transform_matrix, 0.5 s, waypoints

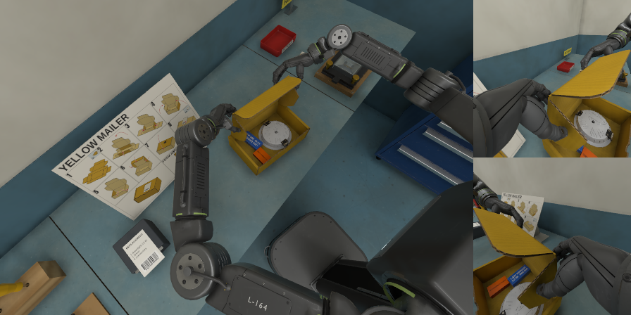R 612 -132 195, -28 56 -78, 88 47 2, 52, tips 12 6 104, 18 71 105, 4 70 106, -11 71 102, -23 73 92. L 608 77 193, -27 -57 -77, -90 44 -2, 52, tips 12 -6 104, 17 -71 105, 3 -70 106, -10 -71 102, -23 -73 92. Base. Camera 298 289 800, 32 -21 -93, -60 -80 -3
right matrix: -0.379 0.881 -0.284 0.612 0.676 0.473 0.564 -0.132 0.631 0.022 -0.775 0.195; gripper: 0.052; thumb: 0.012 0.006 0.104; index: 0.018 0.071 0.105; middle: 0.004 0.070 0.106; ring: -0.011 0.071 0.102; little: -0.023 0.073 0.092
left matrix: -0.355 -0.896 -0.267 0.608 -0.688 0.444 -0.574 0.077 0.633 -0.020 -0.774 0.193; gripper: 0.052; thumb: 0.012 -0.006 0.104; index: 0.017 -0.071 0.105; middle: 0.003 -0.070 0.106; ring: -0.010 -0.071 0.102; little: -0.023 -0.073 0.092
base: 0.000 0.000 0.000

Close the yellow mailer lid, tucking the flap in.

right matrix: -0.513 0.852 -0.103 0.578 0.671 0.473 0.571 -0.132 0.536 0.224 -0.814 0.170; gripper: 0.048; thumb: 0.014 0.010 0.104; middle: 0.004 0.071 0.106; little: -0.023 0.072 0.092
left matrix: -0.488 -0.869 -0.083 0.575 -0.691 0.442 -0.572 0.076 0.534 -0.222 -0.816 0.169; gripper: 0.048; thumb: 0.014 -0.010 0.105; middle: 0.004 -0.071 0.105; little: -0.023 -0.072 0.091
